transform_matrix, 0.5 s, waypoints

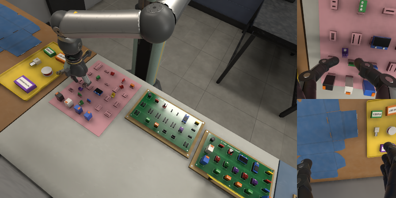R 536 -450 333, 0 0 -100, 0 100 0, 126, tips 0 -75 145, 23 74 147, 0 74 147, -23 74 147. L 520 22 64, 0 -7 -100, -9 99 -7, 27, tips 0 23 145, 23 -102 129, 0 -21 147, -23 -102 130. Base. Camera 795 484 728, -51 -21 -84, -56 82 13
right matrix: -1.000 0.000 -0.002 0.536 0.000 1.000 0.002 -0.450 0.002 0.002 -1.000 0.333; gripper: 0.126; thumb: 0.000 -0.075 0.145; index: 0.023 0.074 0.147; middle: 0.000 0.074 0.147; ring: -0.023 0.074 0.147
left matrix: -0.996 -0.087 0.000 0.520 -0.087 0.994 -0.068 0.022 0.006 -0.068 -0.998 0.064; gripper: 0.027; thumb: 0.000 0.023 0.145; index: 0.023 -0.102 0.129; middle: 0.000 -0.021 0.147; ring: -0.023 -0.102 0.130
base: 0.000 0.000 0.000

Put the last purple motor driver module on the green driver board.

right matrix: -1.000 0.000 -0.002 0.536 0.000 1.000 0.001 -0.449 0.002 0.001 -1.000 0.333
left matrix: -0.996 -0.086 0.005 0.523 -0.087 0.994 -0.072 0.014 0.001 -0.072 -0.997 0.047; index: 0.023 -0.102 0.130; middle: 0.000 -0.022 0.147
